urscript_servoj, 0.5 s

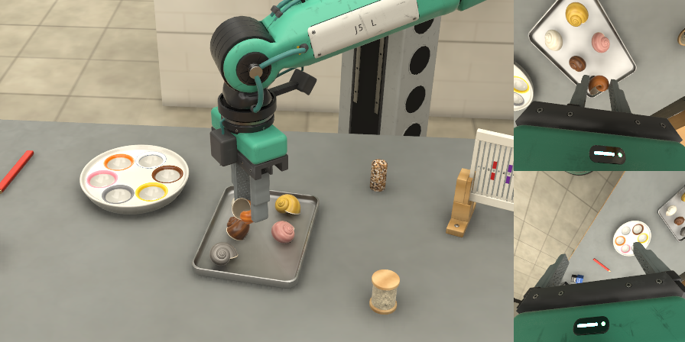R joints 111 4 -90 76 -70 96 -106, 571 93 288, 0 0 -100, 0 100 0, 110. L joints 111 55 -124 86 101 -76 15, 639 446 86, 1 4 -100, 18 98 4, 34. Torso joints 601. Camera 1185 1119 734, -52 -63 -57, -77 64 -1
servoj([1.9309, 0.0660, -1.5694, 1.3351, -1.2288, 1.6762, -1.8537]) # right
rq_move(0) # right
servoj([1.9379, 0.9654, -2.1597, 1.4924, 1.7658, -1.3198, 0.2676]) # left
rq_move(176) # left
set_torso([0.601])

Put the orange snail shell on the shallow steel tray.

servoj([1.8727, 1.0200, -2.1056, 1.4844, 1.7137, -1.3225, 0.2318]) # left
rq_move(178) # left
